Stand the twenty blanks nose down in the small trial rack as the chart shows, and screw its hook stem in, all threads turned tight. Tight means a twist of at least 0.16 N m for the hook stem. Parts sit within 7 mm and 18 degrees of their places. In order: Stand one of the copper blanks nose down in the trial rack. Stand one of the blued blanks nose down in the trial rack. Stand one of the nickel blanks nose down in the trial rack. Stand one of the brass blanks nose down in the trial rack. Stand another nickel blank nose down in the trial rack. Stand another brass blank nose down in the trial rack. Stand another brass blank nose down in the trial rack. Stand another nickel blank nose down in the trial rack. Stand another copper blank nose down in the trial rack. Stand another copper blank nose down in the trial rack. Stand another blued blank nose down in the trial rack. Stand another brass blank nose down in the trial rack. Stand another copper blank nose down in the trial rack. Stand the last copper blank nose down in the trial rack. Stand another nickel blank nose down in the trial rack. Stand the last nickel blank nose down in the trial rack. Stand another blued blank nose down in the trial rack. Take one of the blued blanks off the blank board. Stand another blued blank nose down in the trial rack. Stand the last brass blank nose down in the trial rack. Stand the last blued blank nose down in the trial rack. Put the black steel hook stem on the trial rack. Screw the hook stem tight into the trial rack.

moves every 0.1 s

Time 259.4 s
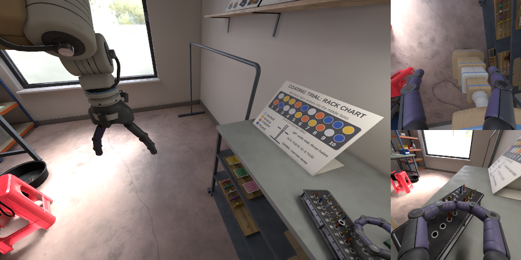C536 R607608292443524579581500558000t500491630i500508631e623563189 L450567319500600499600500504126t500575646i500426647e414489277 E498536

R499500499
hold
hold
hold
Rt500503499i500496498
Rt500501500i500499500
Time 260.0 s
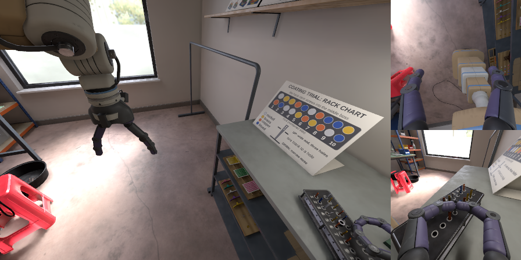C536 R607608292443524579581500558000t500491630i500508631e623563189 L450567319500600499600500504126t500575646i500426647e414489277 E498536

Rt500498500i500502500
Rt500495500i500505500
Rt500494500i500507500
hold
hold
